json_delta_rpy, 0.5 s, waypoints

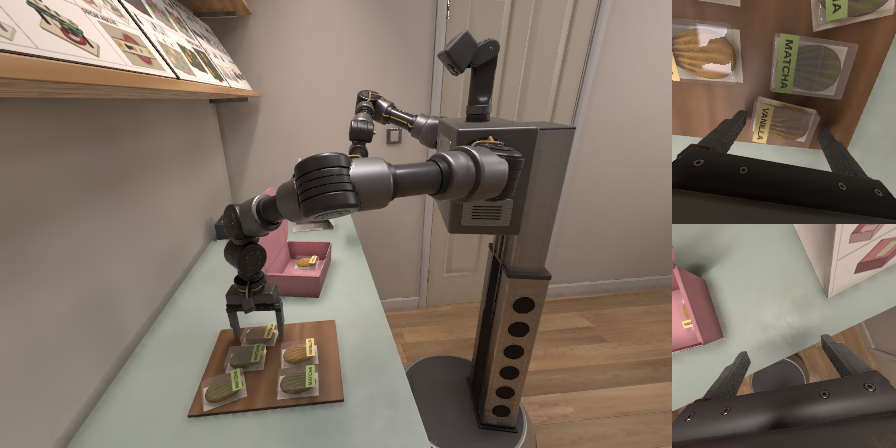R 462 -202 161, 26 0 -97, 0 -100 0, 99. L 595 399 33, 0 0 -100, 99 14 0, 99. Base. Camera 277 968 552, 18 -91 -37, -98 -17 -5

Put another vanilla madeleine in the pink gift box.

{"right": {"position": {"x": 0.1, "y": -0.1, "z": -0.1}}, "left": {"position": {"x": -0.4, "y": -0.1, "z": -8.6}, "rotation": {"roll": 0.0, "pitch": -0.1, "yaw": 0.0}, "grip": 0.68}}
